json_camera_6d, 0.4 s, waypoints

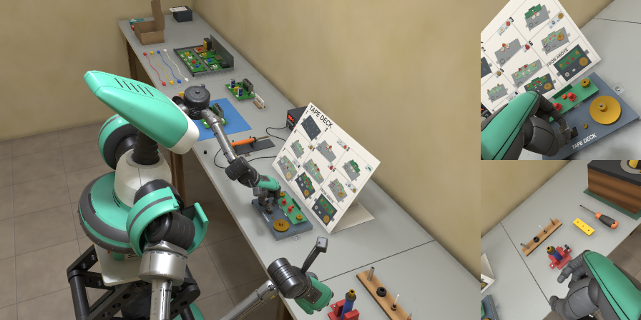R 178 302 1099, -1 2 100, 75 66 0, 13, tips 15 27 124, 15 67 125, 6 43 74, -10 40 66, -22 39 60. L 102 156 1537, 5 78 62, -90 30 -30, 2, tips 16 -36 124, 16 -59 126, 7 -45 62, -10 -43 56, -22 -42 51. Base. Camera 1096, 2 -80 -60
{"right": {"position": [0.178, 0.302, 1.099], "rotation": [0.660, -0.751, 0.018, 0.751, 0.660, -0.003], "gripper": 0.013, "thumb": [0.015, 0.027, 0.124], "index": [0.015, 0.067, 0.125], "middle": [0.006, 0.043, 0.074], "ring": [-0.010, 0.040, 0.066], "little": [-0.022, 0.039, 0.060]}, "left": {"position": [0.102, 0.156, 1.537], "rotation": [0.424, 0.549, -0.720, -0.904, 0.302, -0.302], "gripper": 0.002, "thumb": [0.016, -0.036, 0.124], "index": [0.016, -0.059, 0.126], "middle": [0.007, -0.045, 0.062], "ring": [-0.010, -0.043, 0.056], "little": [-0.022, -0.042, 0.051]}, "base": [0.000, 0.000, 0.000]}

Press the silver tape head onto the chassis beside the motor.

{"right": {"position": [0.179, 0.301, 1.099], "rotation": [0.660, -0.751, 0.018, 0.751, 0.660, -0.003], "gripper": 0.013, "thumb": [0.015, 0.027, 0.124], "index": [0.015, 0.066, 0.125], "middle": [0.007, 0.043, 0.074], "ring": [-0.010, 0.040, 0.065], "little": [-0.021, 0.039, 0.060]}, "left": {"position": [0.100, 0.158, 1.538], "rotation": [0.422, 0.550, -0.721, -0.905, 0.299, -0.301], "gripper": 0.000, "thumb": [0.017, -0.048, 0.120], "index": [0.018, -0.046, 0.120], "middle": [0.007, -0.045, 0.062], "ring": [-0.011, -0.043, 0.056], "little": [-0.021, -0.041, 0.052]}, "base": [0.000, 0.000, 0.000]}
